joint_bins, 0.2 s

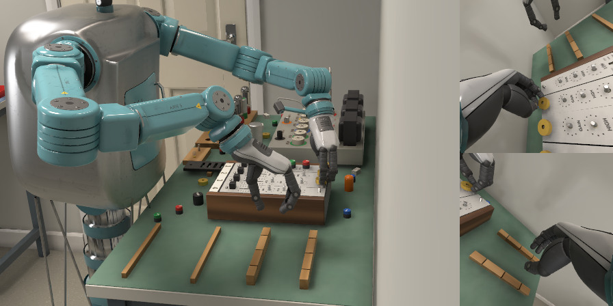R joints 87 65 -91 124 46 -68 69, 485 -262 130, 0 0 -100, 100 -1 0, 30, tips 15 24 124, 24 69 126, 6 69 125. L joints 73 15 -71 73 72 -57 -13, 562 -22 87, 1 -1 -100, -43 90 -1, 0, tips 7 -51 117, 25 -60 125, 6 -55 123. Torso joints 305. Base. Camera 675 -1301 643, -23 90 -36, 97 23 -6

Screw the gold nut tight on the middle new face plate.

128 128 128 128 128 128 128 79 128 128 128 128 128 128 128 128 128 128 128 128 128 128 128 128 1 128 128 128 128 129 128 128 129 128 128 128 128 128
